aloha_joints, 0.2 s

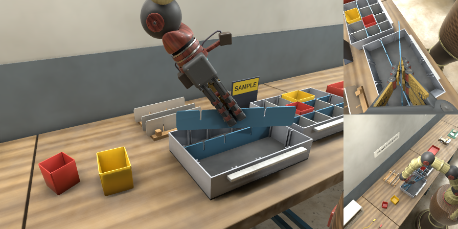R joints -6 34 27 98 -35 50 -19, 468 -74 124, -32 -48 -82, -83 56 -1, 3. Torso joints 400. Camera 142 322 369, 75 -50 -43, -57 -82 -5
[-0.110, 0.595, 0.477, 1.717, -0.614, 0.873, -0.339, 0.02, 0.400]

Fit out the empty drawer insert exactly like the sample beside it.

[-0.146, 0.533, 0.526, 1.798, -0.753, 0.801, -0.328, 0.00, 0.400]
